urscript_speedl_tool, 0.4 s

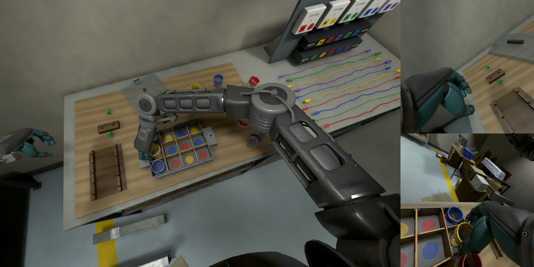R -194 600 191, -1 100 1, -44 0 -90, 44, tips 15 17 124, 24 76 125, 6 76 125, -10 43 56. L -525 497 164, 0 100 0, 33 0 -94, 27, tips 15 -26 124, 23 -68 125, 6 -68 125, -10 -40 66. Base. Camera 697, 0 91 40, 100 0 0

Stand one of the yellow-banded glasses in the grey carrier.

speedl(in_tool([0.000, 0.000, 0.036, 0.00, 0.00, 0.00]), a=5) # right
rq_move(139) # right
set_thumb([-0.002, -0.041, 0.006]) # right
set_index([0.004, 0.023, 0.004]) # right
set_middle([0.000, 0.020, 0.005]) # right
set_ring([0.000, 0.000, 0.000]) # right
speedl(in_tool([0.000, 0.000, 0.000, 0.00, 0.00, 0.00]), a=5) # left
rq_move(182) # left
set_thumb([0.000, 0.000, 0.000]) # left
set_index([0.000, 0.000, 0.000]) # left
set_middle([0.000, 0.000, 0.000]) # left
set_ring([0.000, 0.000, 0.000]) # left
set_base([0.000, 0.000, 0.000])
